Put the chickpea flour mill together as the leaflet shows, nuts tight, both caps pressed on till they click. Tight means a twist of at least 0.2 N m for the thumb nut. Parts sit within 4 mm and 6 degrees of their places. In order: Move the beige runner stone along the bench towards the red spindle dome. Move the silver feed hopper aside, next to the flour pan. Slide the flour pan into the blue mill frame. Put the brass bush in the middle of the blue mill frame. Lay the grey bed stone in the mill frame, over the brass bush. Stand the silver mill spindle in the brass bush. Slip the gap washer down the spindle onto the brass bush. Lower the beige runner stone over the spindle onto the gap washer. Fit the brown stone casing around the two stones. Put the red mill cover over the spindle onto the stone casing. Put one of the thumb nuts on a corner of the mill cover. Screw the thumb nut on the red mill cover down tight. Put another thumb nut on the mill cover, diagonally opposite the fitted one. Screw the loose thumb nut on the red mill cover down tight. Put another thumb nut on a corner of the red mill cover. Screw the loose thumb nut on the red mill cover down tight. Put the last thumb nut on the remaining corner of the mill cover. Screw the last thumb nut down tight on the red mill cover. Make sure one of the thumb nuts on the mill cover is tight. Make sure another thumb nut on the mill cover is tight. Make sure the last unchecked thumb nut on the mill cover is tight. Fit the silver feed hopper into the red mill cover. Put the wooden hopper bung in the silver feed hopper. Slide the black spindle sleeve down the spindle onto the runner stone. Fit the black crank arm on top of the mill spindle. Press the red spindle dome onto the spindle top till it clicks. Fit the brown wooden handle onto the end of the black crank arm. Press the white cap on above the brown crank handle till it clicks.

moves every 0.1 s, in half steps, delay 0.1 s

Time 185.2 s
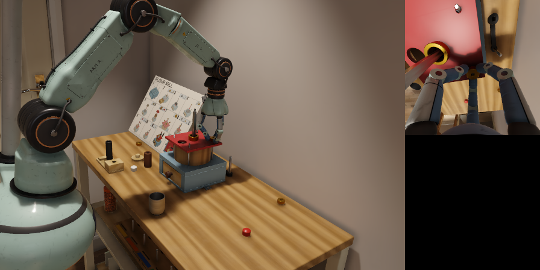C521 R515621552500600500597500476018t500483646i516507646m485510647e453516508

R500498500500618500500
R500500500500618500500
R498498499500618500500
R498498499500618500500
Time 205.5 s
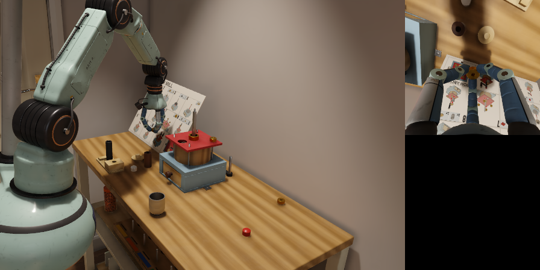C521 R459630593500600501459499591018t500484646i515508646m484510646e433515525

R543458435498412499500
R545458436498412499500
R543458435497412500500
R544458433497412500500
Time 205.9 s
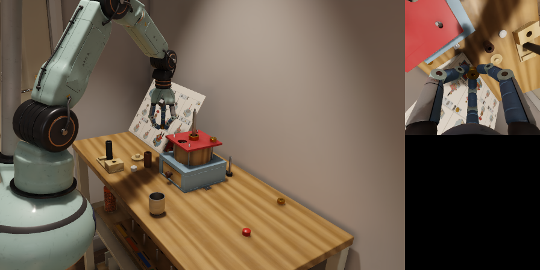C521 R469619576500600501408499540019t500484646i515509646m484509646e433508514

R543460435500412500500
R539464439500418500500
R529482456498440499500
R517504475498464499500
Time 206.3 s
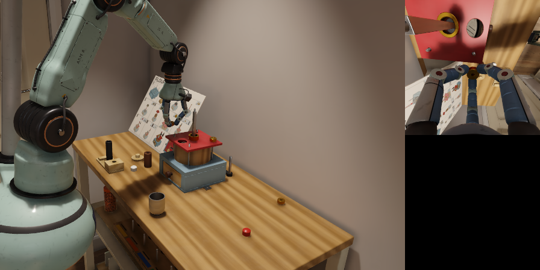C521 R478611562499600501403499476019t500484646i515509646m484509646e433503504

R507510491498484499500
R502504497
hold
hold
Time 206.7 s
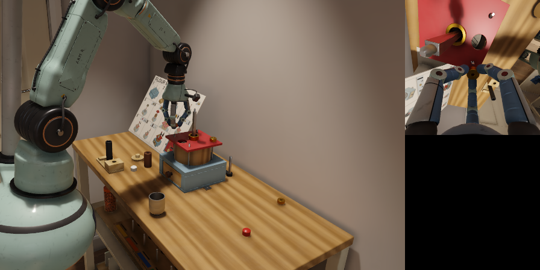C521 R481612558500600500408499460019t500484646i515509646m484509646e433503503

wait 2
R500502500
R501506498
R501510498
R501510498
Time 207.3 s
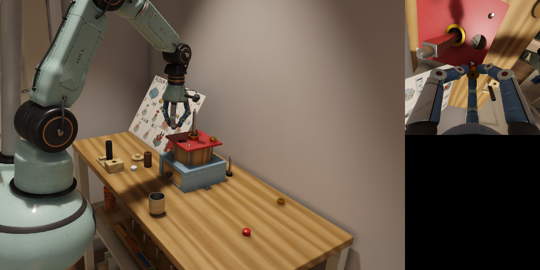C521 R481612558500600499408499461019t500484646i515509646m484509646e433503503

R500510500
R500510500
R500510500
R503510500
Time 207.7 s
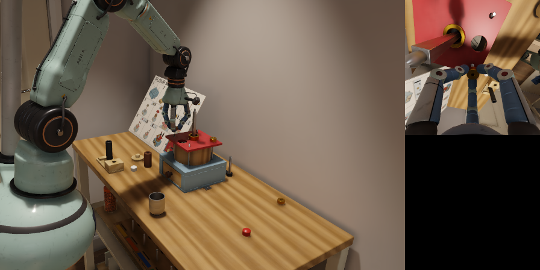C521 R481615558500600499408499461019t500484646i515509646m484509646e434503504

R503510500
R500510500m517492491
R500510500
R500510500
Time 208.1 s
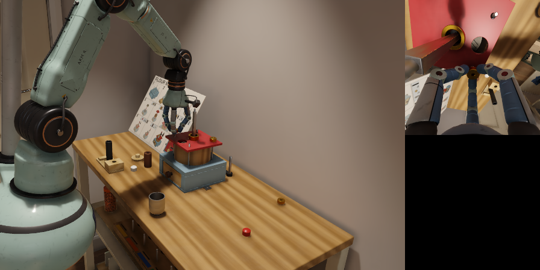C521 R481617558500600499408499461019t500484646i515509646m484509646e435504505

R500510500502500501500
R498510499
R500510500
R500508500
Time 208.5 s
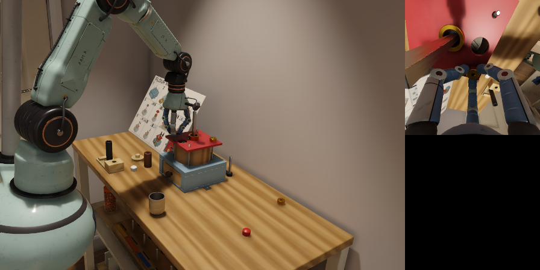C521 R481619558499600500408499461019t500484646i515509646m484510646e436505505

hold
hold
hold
R497500500500548500500
R496500499498598499500
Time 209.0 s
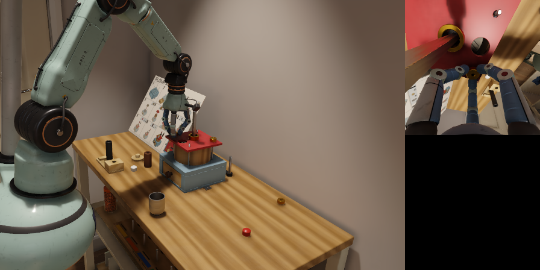C521 R481620558499600500408499461019t500484646i515509646m484510646e436505506

R496500499498618499500t499511495i484493491m517490490
R497500500500620500500
R497500500500622500500
R499500502500620500500
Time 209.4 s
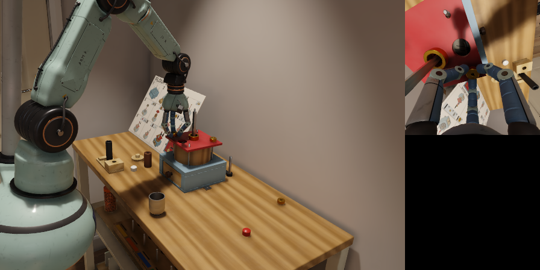C521 R481620558500600500408500539018t500483646i515508646m484509646e436505505

R499500502500620500500
R499500502502620501500
R500500503502620501500
R502500501499620502500
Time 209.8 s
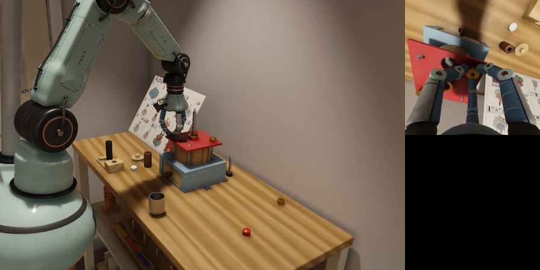C521 R480620558500600500473500596018t500483646i515508646m484509646e435505505

R502500501499620502500
R502500501500620500500t499512495i483495492
R502500501500620500500
R502500501500620500500
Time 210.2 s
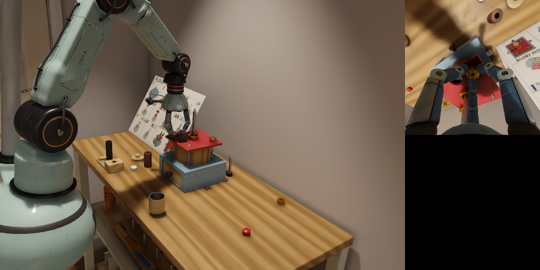C521 R480620558500600500558500581019t500483646i516508646m485510646e436505506

R503500500500620500500
R503500500500620500500
R501500498500618500500
R501500498500618500500
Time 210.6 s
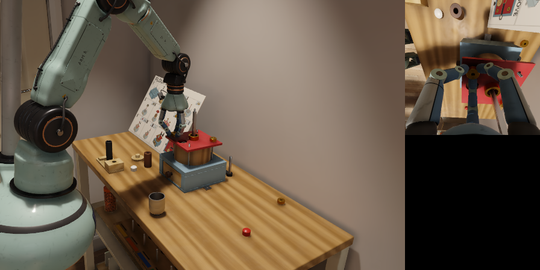C521 R480620558500600500600500505019t500483647i516508646m484510646e436505506

R501500498500620500500
R502500497500620500500
R502500497500620500500
R500500497500620500500t499509496i487496494m512492493
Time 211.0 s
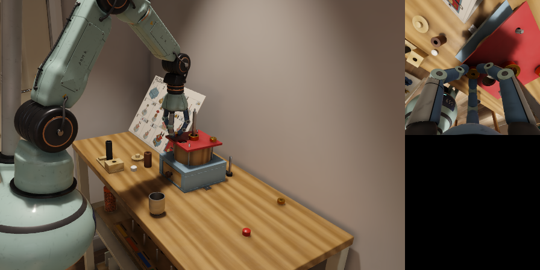C521 R480620558500600501567501426019t500483647i516508646m485510646e436505506

R500500497499620502500t500503498i495499498m504497498
R500500497499602502500t500499500i501501500m499501500
R500500497500520500500t500497500i503502500m497502500
R498500499498432499500t500496500i504503500m496503500
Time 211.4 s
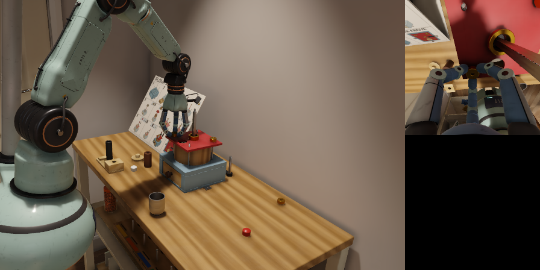C521 R481620558499600501488501401021t500482647i517508647m484510646e436505505

R498500499498390499500t500494499i504504500m495503500
R500500500500380500500m498501500
R501500498500380500500m499500501
R501500498500380500500
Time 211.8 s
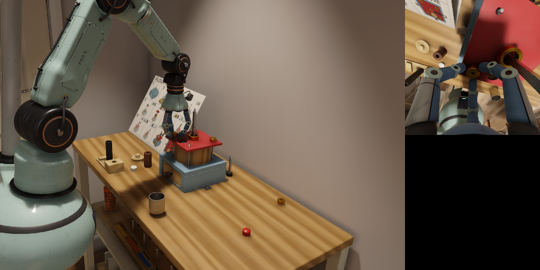C521 R480620558500600500553500415032t500476646i521512646m479513646e436505506

R500500500500380500500t500500501
R500500500500380500500
R500500500500382500500
R500500500502382501500t500501500
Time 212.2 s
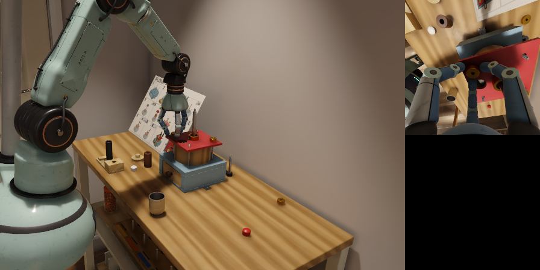C521 R480620558500600500597500478033t500475647i521512647m479512647e436505506

R500500500502380501500
R502500501500380500500
R502500501501382498500
R499500502501380498500
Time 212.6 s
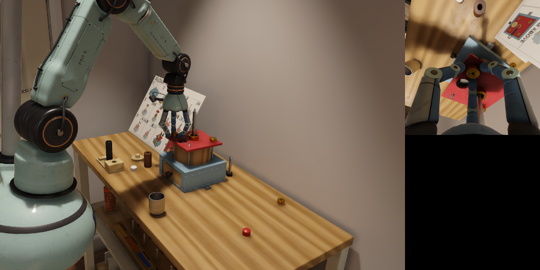C521 R480620558500600500572500570033t500476647i521512647m479512647e436505505

R498500499500382500500
R500500500498382499500
R502500501500382500500
R500500500500380500500
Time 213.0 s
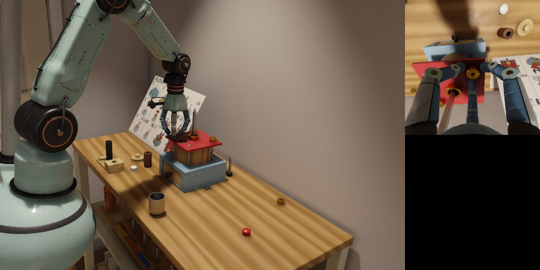C521 R480620558500600500490500600033t500476647i521512647m479512647e436505505

R500500500500380500500
R500500500501380498500t500506500i495497500m505497500
R500500500501380498500i491495500
R500500500500382500500t500506500i494496500m505497500
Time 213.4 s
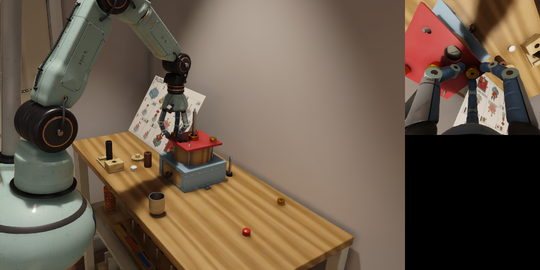C521 R480620558500600500416499554031t500477647i521512647m480512647e436505505

R500500500500380500500t500506500i495497500m505497500
R500500500501390498500t500502499i498498499m502499499
R500500500501430498500t500506497i492495496m508496496
Rt500511494i486491492m514492492
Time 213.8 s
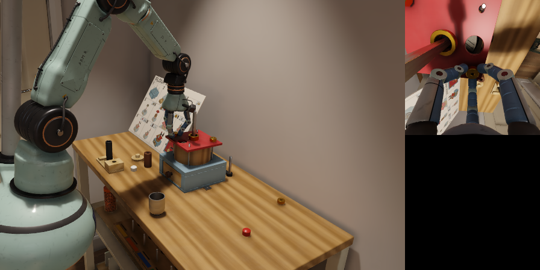C521 R481620558500600501404500470021t500482648i516510648m483510648e436505505

R499500502500496500500t500512494i485491492m515492492
Rt500510496i488493494m512494494
R499500502500508500500t500511495i487493493m513493493
R500500500500550500500t500512495i485492492m515492492
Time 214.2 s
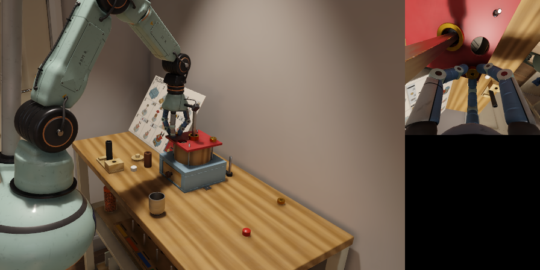C521 R481620558500600500408500460019t500482647i515508647m484509647e436505505

R500500500500594500500t500513494i483492491m516490491
R500500500499616502500
R499500502499620502500
R499500502500620500500
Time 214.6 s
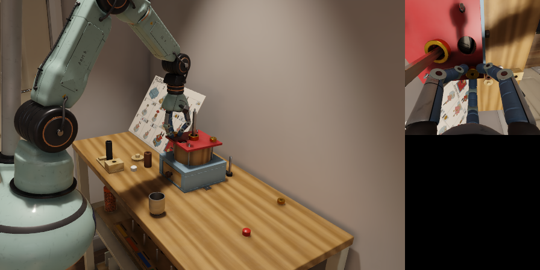C521 R480620558500600500402500517019t500483646i515508647m485510646e436505506

R500498500500620500500
R500498500500618500500
R500500500500620500500m515489491
R500500500500620500500i482493490
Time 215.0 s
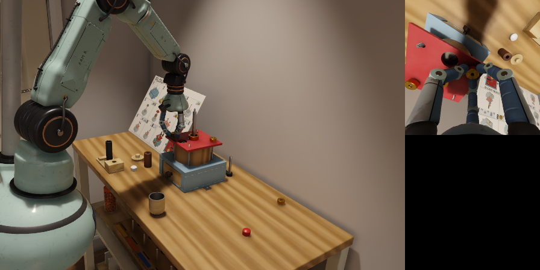C521 R480620558500600500452500588019t500483646i515508647m485510646e436505505

R500500500499620502500
R500500500500620503500
R501498498500618500500
R501498498500620500500
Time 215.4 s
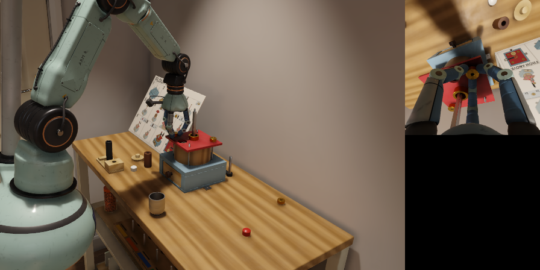C521 R480620558499600500538500592019t500483646i515508646m484509646e436505506

R501500498500620500500
R501500498500620500500
R501498498500618500500i482494491m515489491
R501498498500618500500
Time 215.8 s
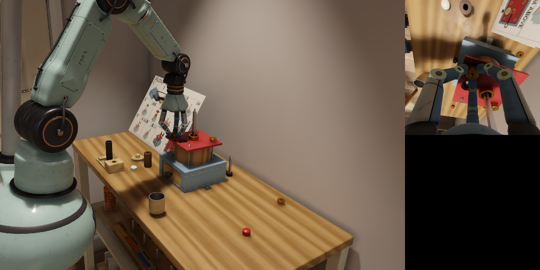C521 R480620558500600500596500527019t500483646i515508647m485509646e436505506

R500500497500620500500
R500500497500620500500
R500498497500620500500
R500498497500618500500
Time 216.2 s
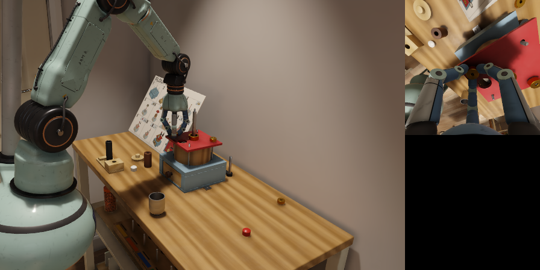C521 R480620558500600500581500442019t500483646i515508647m484509646e436505506

R500500497500618500500t500510495i486496493m511492493
R500500497499620502500t500503499i495498498m504497498
R498498499499604502500t500499500i501500500m499501500
R498498499500520500500t500497500i503502500m498502500
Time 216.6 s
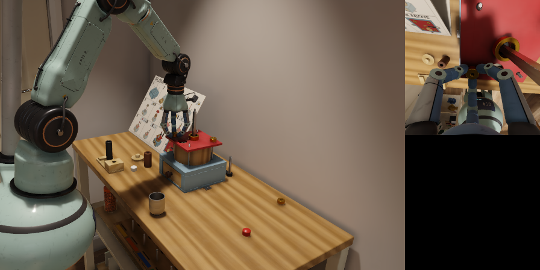C521 R481620558500600500517500401019t500482647i515508647m484509646e436505506

R498500499501430498500t500495500i504503500m496502500
R498500499500388500500t500495500i505504500m495502500
R500500500500382500500i504503500m497502500
R502500501500382500500i502501500
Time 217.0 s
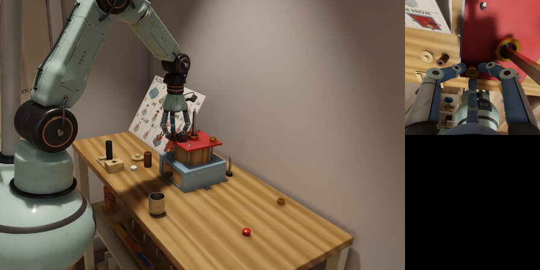C521 R480620558500600500533500406029t500477647i520511647m480511647e436505506

R500500500500382500500
R500500500500380500500
R500500500500380500500
R500500500500380500500
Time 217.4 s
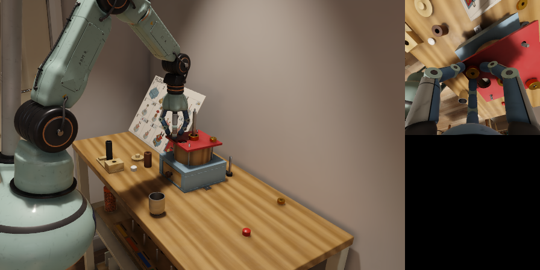C521 R480620558500600500589500455033t500475647i522512647m479513646e436505506

R500500500500380500500
R500500500500382500500
R500500500500382500500
R500500500500380500500
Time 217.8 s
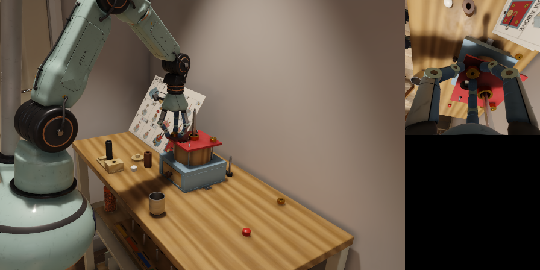C521 R480620558500600500585500552033t500475647i522512647m479513646e436505506

R500500500500380500500
R500500500500380500500
R500500500500382500500
R500500500500380500500
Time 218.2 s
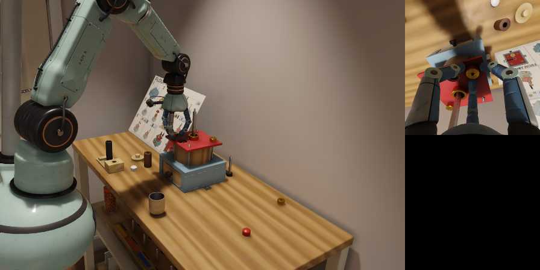C521 R480620558500600500512500599033t500475647i522512647m479513646e436505506

R500500500500380500500
R500500500500380500500
R500500500500382500500t500506500i494497500m505497500
R500500500501380498500i491495500m509494500
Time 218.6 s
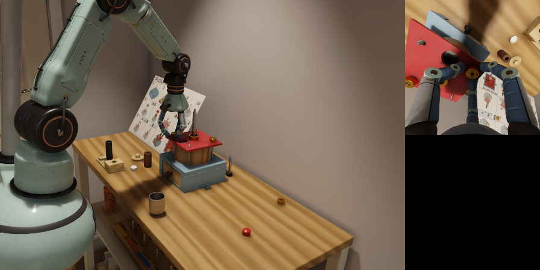C521 R480620558500600500430500572033t500475647i522512647m479513646e436505506

R500500500501380498500t500506500i495497500m504497500
R500500500500382500500t500506500i497499500
R500500500500388500500t500504498i495497497m505498497
R500500500500430500500t500509496i489493494m512494494
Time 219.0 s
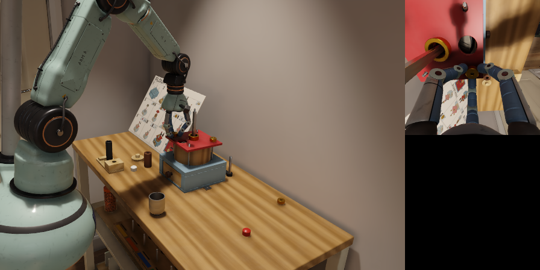C521 R480620558500600500400500491022t500481648i516510648m483509647e436505506

R499500502500474500500t500513493i483490490m518491490
Rm518491490
Rm517491491
R498500499500508500500
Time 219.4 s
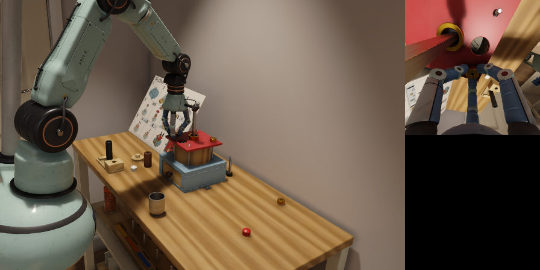C521 R481620558500600500408500460019t500483647i515508646m484509646e436505506

R498500499500550500500
R500498500500594500500
R500498500500616500500
R500500500500620500500
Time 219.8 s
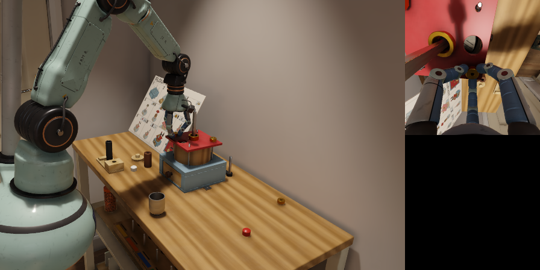C521 R480620558500600500400500495019t500483646i515508646m485509646e436505506

R500500500500620500500i483493491
R500498500500620500500
R500498500499620502500
R500500500499620502500
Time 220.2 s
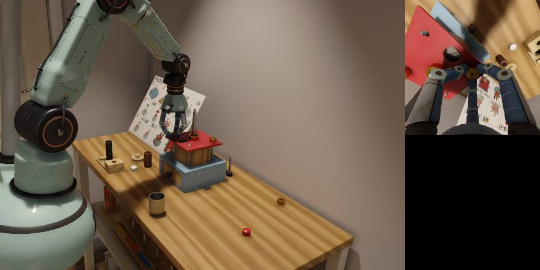C521 R480620558500600500434500575019t500483646i515508646m485509646e436505506

R500500500500620500500
R500498500500620500500i482494491m516489491
R500498500500620500500
R501500498500620500500
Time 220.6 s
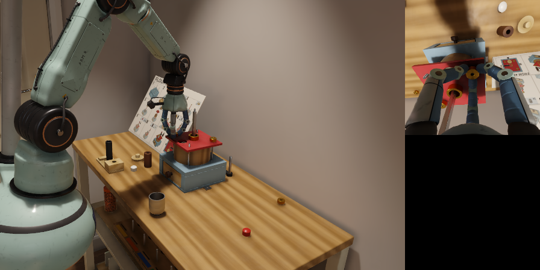C521 R480620558500600500517500599019t500483646i515508646m485509646e436505506

R501498498500620500500
R501498498502620501500
R501500498502620501500
R501500498500620500500
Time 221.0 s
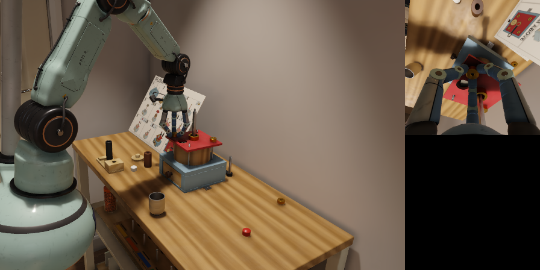C521 R480620558500600500582500558019t500483646i515509646m485509646e436505506

R501498498499620502500
R501498498499620502500
R500500497500618500500
R500498497500620500500
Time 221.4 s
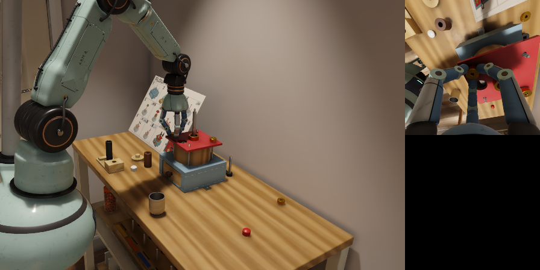C521 R480620558499600500592501462019t500483646i515508646m485509646e436505506

R498498499500620500500i481495491
R498500499500620500500t500510496i486496494m512492494
R498498499500620500500t500503499i495499498m504497498
R498498499499604502500t500499500i501500500m499501500
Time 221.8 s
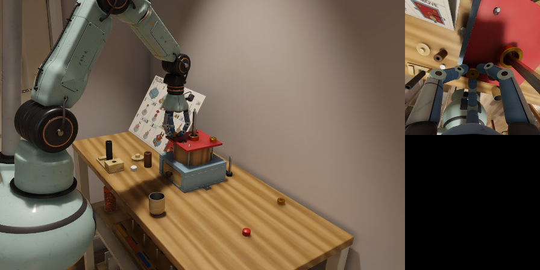C521 R481620558500600501528500404019t500483646i515508647m485509646e436505506

R498500499500518500500t500497500i502502500m497501500
R500500500500430500500t500495500i504503500m496502500
R500500500500388500500t500495500i504504500m495502500
R500500500500382500500
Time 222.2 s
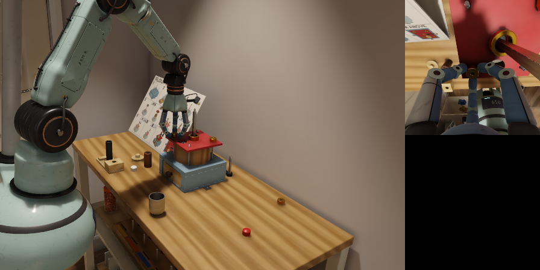C521 R480620558500600500511500401026t500479647i518509647m482511647e436505506

R500500500500382500500m498501500
R500500500500380500500
R500500500501380498500
R500500500501382498500
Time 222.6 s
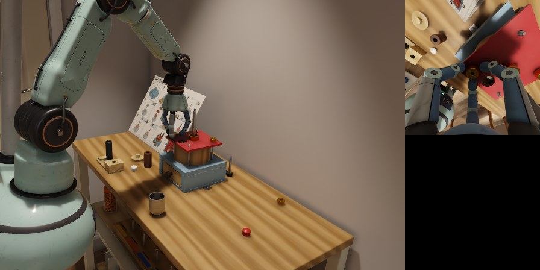C521 R480620558500600500584500446033t500475647i522512647m479512647e436505506

R500500500500382500500
R500500500500380500500
R500500500500380500500
R500500500500380500500
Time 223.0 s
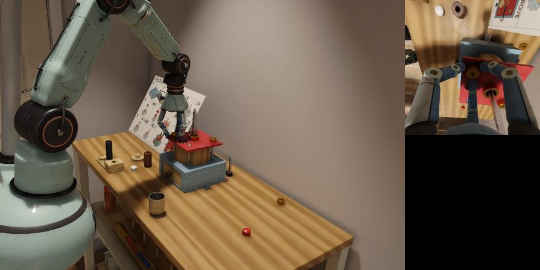C521 R480620558500600500595500532033t500475647i522512647m479512647e436505506

R500500500500382500500
R500500500500382500500
R500500500500380500500
R500500500500380500500
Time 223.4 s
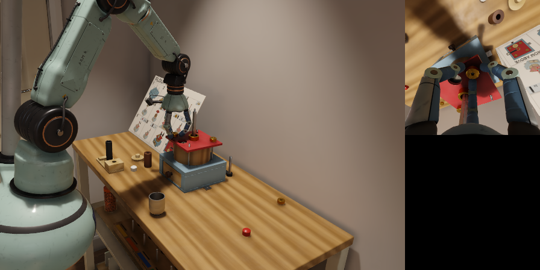C521 R480620558500600500534500594033t500475647i522512647m479512647e436505506

R500500500501380498500
R500500500501380498500
R500500500500382500500
R500500500498382499500t500506500i495497500m505497500
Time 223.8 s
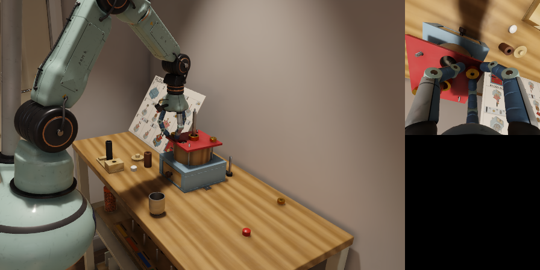C521 R480620558500600501448499585033t500475647i522512647m479512647e436505505

R500500500501382498500m509495500
R500500500501380498500t500506500i495497500m504497500
R500500500500380500500t500506500i494497500m502499500
R500500500500390500500t500502499i498499499m503499499
